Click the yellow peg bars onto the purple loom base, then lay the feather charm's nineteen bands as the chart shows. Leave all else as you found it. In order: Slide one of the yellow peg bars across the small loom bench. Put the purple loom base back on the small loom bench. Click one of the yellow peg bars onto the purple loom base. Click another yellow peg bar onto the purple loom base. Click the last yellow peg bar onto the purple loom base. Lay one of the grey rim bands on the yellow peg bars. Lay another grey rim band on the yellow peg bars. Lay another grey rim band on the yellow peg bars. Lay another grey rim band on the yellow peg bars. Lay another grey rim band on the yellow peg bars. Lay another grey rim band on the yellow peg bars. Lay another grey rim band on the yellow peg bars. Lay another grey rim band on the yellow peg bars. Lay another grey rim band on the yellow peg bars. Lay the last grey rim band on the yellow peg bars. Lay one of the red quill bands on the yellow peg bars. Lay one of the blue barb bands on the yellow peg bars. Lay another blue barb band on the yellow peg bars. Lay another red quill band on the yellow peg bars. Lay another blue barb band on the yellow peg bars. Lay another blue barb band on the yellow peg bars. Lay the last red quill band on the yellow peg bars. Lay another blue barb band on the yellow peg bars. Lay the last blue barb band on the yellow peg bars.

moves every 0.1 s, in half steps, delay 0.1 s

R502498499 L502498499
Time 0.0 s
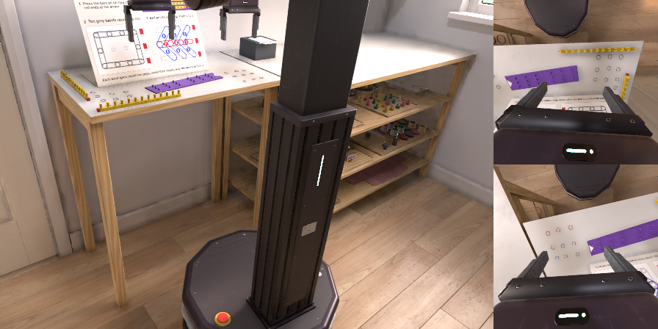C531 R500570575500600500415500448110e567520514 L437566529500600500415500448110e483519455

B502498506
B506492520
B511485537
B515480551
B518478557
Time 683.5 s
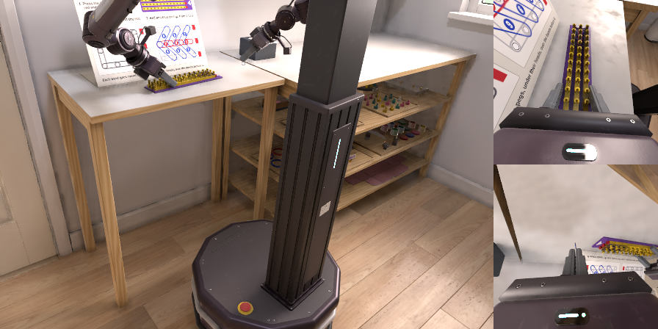C531 R500591589439574527459500409001e603514532 L445603547552568552571500429050e450517464

R417496453502530499500
R417496453500528500500
R418496452500528500500
R422498454500528500500
R434502461500522500500
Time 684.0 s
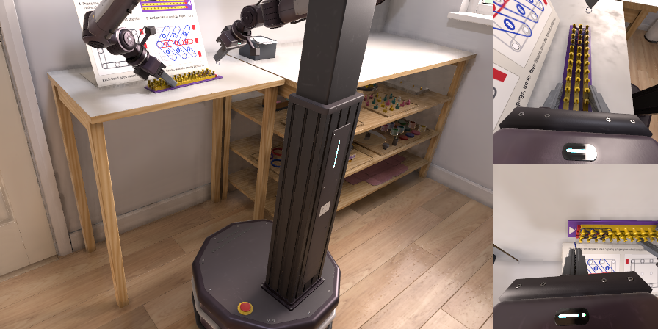C531 R477589576448574542436499423001e581521519 L445603547552568552571500429050e450517464

R448504469502516499500
R467504481
R483504492500502500500
hold
R500500500
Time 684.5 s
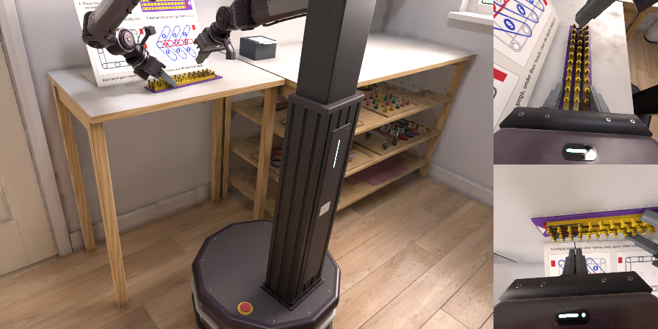C531 R466590570453574548429500429001e571522516 L445603547552568552571500429050e450517464

hold
hold
hold
hold
R502500503
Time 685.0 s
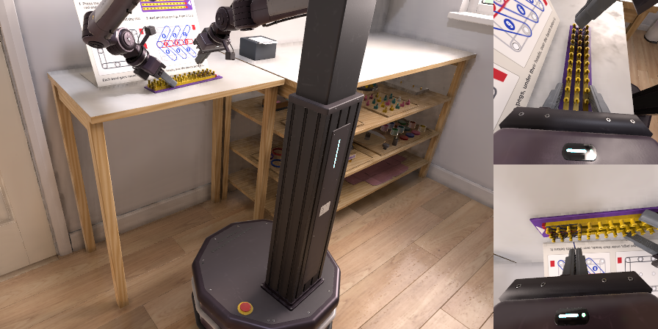C531 R466590570453574548429500429001e571522516 L445603547552568552571500429050e450517464

hold
hold
hold
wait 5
R499512498
R498522497500502500500
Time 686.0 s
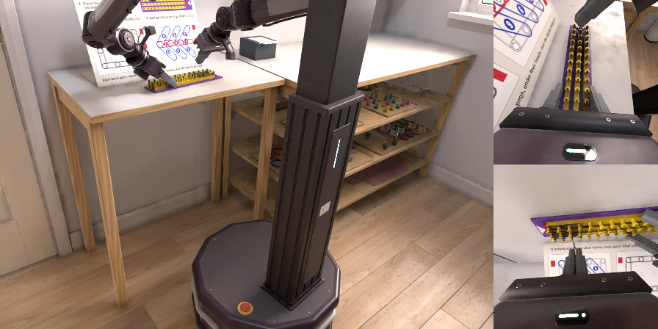C531 R466591570453574548429500429001e571522517 L445603547552568552571500429050e450517464

R498516497
R501506497
R502504499
hold
R500502500
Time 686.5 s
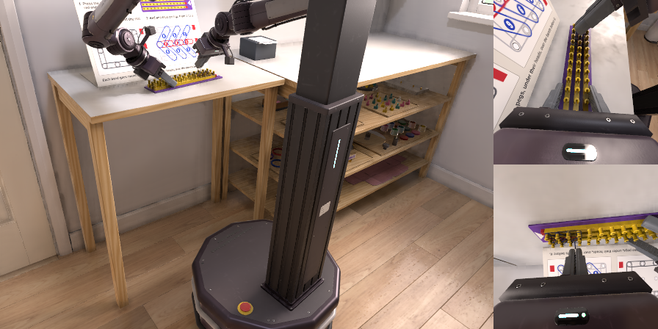C531 R466594570453574548429500430001e570523517 L445603547552568552571500429050e450517464

R500502500
R499504498
R496504498
R494504494
R493502493
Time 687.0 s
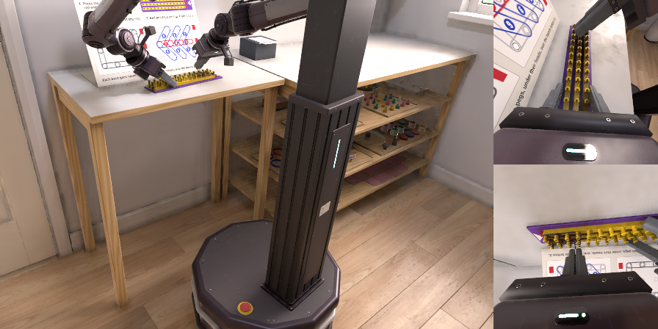C531 R465595569453574548429500430001e569523517 L445603547552568552571500429050e450517464

R492502491
R491504494
R494506494
R497508495
R501508494
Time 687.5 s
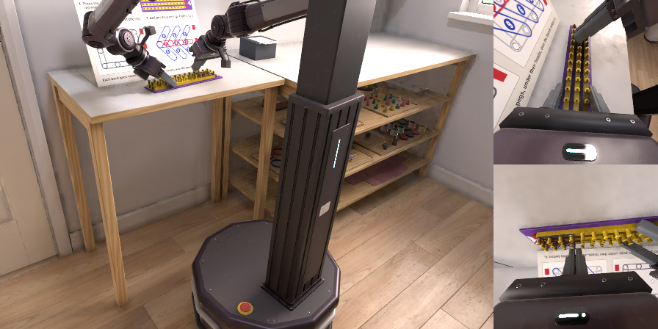C531 R463596567453574548429500430001e567523516 L445603547552568552571500429050e450517464

R503504493
R501502497
R496500505
R493500507
hold
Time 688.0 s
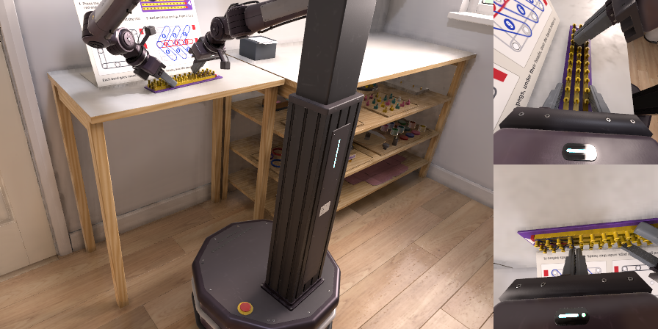C531 R463597567453574548429500430001e566523516 L445603547552568552571500429050e450517464

R501500494
R504500488
R505500490
hold
hold
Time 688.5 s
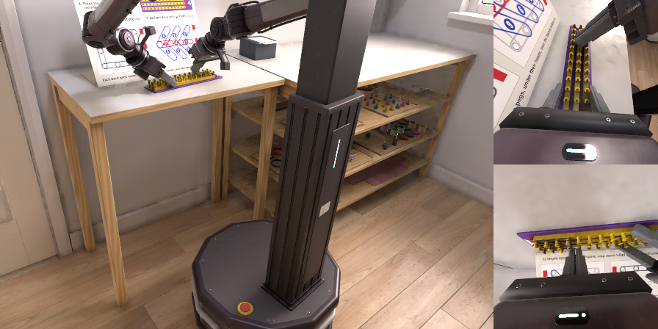C531 R463597565453574548429500430001e566522515 L445603547552568552571500429050e450517464

hold
R503502498
R507504496
R506504499
R506504501
R510504508
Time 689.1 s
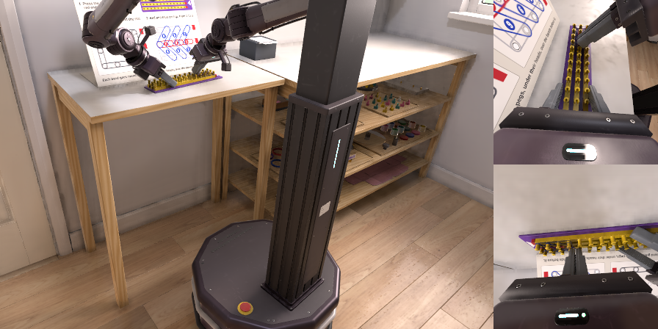C531 R464598565453574548429500430001e567522515 L445603547552568552571500429050e450517464

R513502513
R514500515
R517500516
R518500517
R514500515
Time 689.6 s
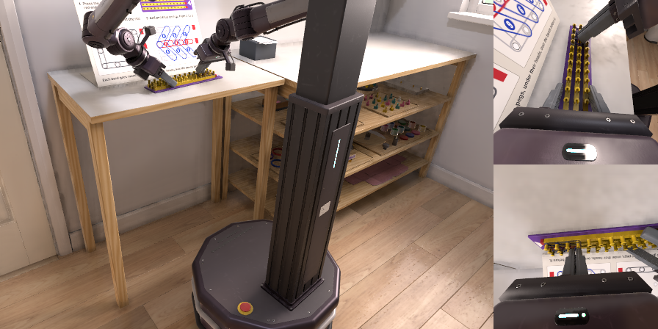C531 R468598568453574548429500430001e570522516 L445603547552568552571500429050e450517464

R510500508
R505500504
hold
hold
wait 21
R501494502
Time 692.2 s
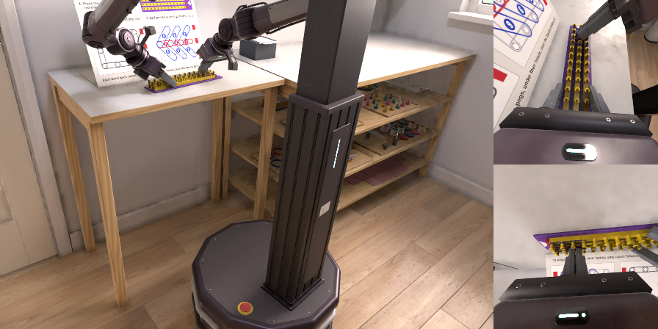C531 R469598569453574548429500430001e571522517 L445603547552568552571500429050e450517464

R501488502500496500500
R503490501500484500500
R502496499500472500500
R500500500500464500500
R500500500500462500500
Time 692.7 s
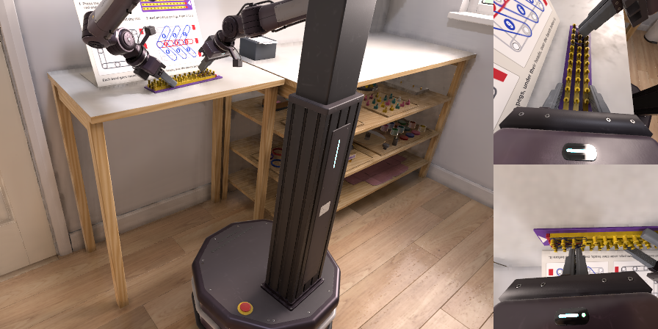C531 R469596569445574538443500418001e578523522 L445603547552568552571500429050e450517464

R502500499500462500500
R502500499500464500500
R499500498500462500500
R499500498500462500500
R501500497498462501500
